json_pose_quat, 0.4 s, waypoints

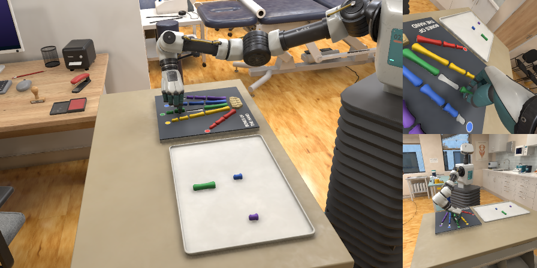R 472 -575 833, 1 0 -100, 48 88 0, 0, tips 16 36 125, 16 57 126, 7 45 63, -10 43 56, -22 42 51. Base. Camera 1148 429 1458, -52 -68 -52, -77 63 -6
{"arm": {"position": [0.472, -0.575, 0.833], "rotation": [0.004, 0.247, 0.969, -0.001], "gripper": 0.000, "thumb": [0.016, 0.036, 0.125], "index": [0.016, 0.057, 0.126], "middle": [0.007, 0.045, 0.063], "ring": [-0.010, 0.043, 0.056], "little": [-0.022, 0.042, 0.051]}, "base": [0.000, 0.000, 0.000]}

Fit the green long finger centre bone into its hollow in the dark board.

{"arm": {"position": [0.472, -0.575, 0.837], "rotation": [0.003, 0.248, 0.969, -0.002], "thumb": [0.017, 0.047, 0.121], "index": [0.018, 0.045, 0.122], "ring": [-0.010, 0.041, 0.057]}, "base": [0.000, -0.001, 0.001]}
